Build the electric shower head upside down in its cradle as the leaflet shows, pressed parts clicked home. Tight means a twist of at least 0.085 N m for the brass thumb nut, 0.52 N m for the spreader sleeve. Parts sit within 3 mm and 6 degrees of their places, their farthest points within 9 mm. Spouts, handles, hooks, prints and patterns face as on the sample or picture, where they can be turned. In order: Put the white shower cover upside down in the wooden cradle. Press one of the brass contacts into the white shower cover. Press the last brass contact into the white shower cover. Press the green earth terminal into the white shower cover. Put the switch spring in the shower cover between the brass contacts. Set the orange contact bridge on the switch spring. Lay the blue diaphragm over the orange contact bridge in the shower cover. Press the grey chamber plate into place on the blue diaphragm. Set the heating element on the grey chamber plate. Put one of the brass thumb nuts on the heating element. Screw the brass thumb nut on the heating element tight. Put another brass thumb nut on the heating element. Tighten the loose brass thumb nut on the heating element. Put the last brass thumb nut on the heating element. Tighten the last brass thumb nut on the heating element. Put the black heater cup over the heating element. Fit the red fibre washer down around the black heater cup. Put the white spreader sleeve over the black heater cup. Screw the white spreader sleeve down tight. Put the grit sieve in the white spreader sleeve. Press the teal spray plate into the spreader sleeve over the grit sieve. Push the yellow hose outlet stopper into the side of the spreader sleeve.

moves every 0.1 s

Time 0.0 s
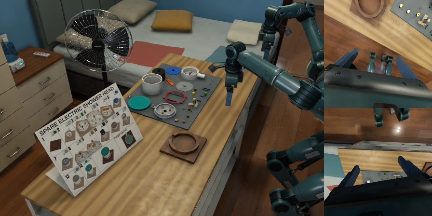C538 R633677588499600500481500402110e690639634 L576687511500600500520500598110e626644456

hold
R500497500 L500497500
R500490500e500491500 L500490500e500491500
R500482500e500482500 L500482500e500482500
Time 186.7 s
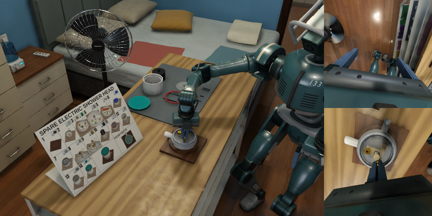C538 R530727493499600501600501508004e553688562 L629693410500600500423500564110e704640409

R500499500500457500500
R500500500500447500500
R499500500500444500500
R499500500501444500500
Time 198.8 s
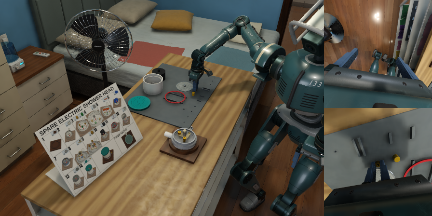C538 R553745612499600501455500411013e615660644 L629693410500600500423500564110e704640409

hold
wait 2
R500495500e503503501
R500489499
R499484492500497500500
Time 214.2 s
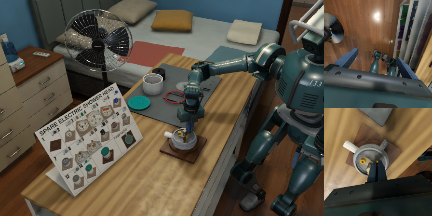C538 R536727502499600500591501542003e553691573 L629693410500600500423500564110e704639409

R500500500500439500500
R500500500500439500500
R500500500501438500500
R500500500501438500500
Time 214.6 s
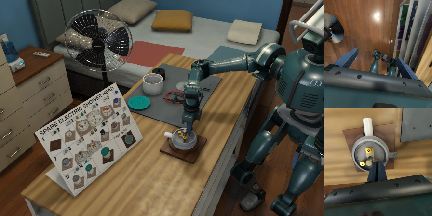C538 R536727502499600500523500597003e553689574 L629693410500600500423500564110e704639409

R500500499500439500500
R500500500500439500500
R500500500500439500500
R500500500500439500500
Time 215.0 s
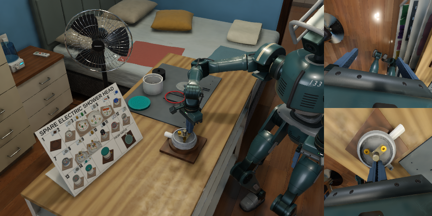C538 R536727502499600500439499579003e553687574 L629693410500600500423500564110e704639409

R500500500501439500500
R500500500501439500500
R500500500500439500500
R500500501500439500500
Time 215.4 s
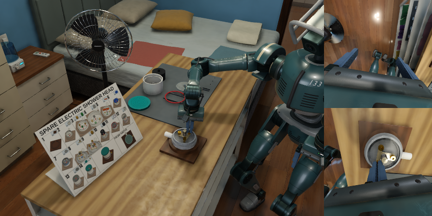C538 R536727502499600500400499502003e552686574 L629693410500600500423500564110e704639409

R500500501500438500500
R500500500501439500500
R500500499501438500500
R500500499501438500500
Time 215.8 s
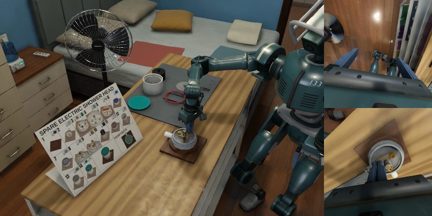C538 R536727502498600500428499431003e552684575 L629693410500600500423500564110e704639409

R500500500500439499500
R500500500500439499500
R500501500501443500500
R500503500501464500500
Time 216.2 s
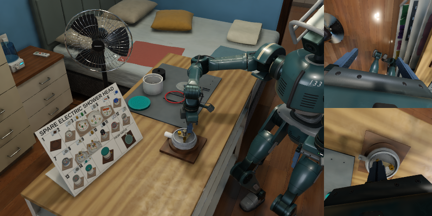C538 R536727502499600500508500400003e552683575 L629693410500600500423500564110e704639409

R500505500500490500500
R500505500500522500500
R500505500500548500500
R500505500500560500500
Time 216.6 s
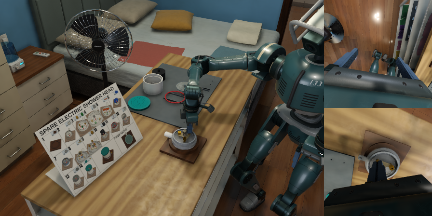C538 R536728502499600500508500400003e552684575 L629693410500600500423500564110e704639409

R500505500499562500500
R501505500499563500500
R501505500500563500500
R501505500500563500500
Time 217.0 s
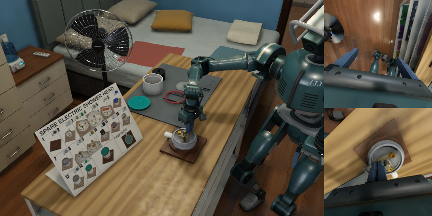C538 R536728503498600500427499431003e552686575 L629693410500600500423500564110e704639409

R501505499499563500500
R501505499499562500500e500501500
R501505499499562499500e500501500
R501505499499562499500e501505500
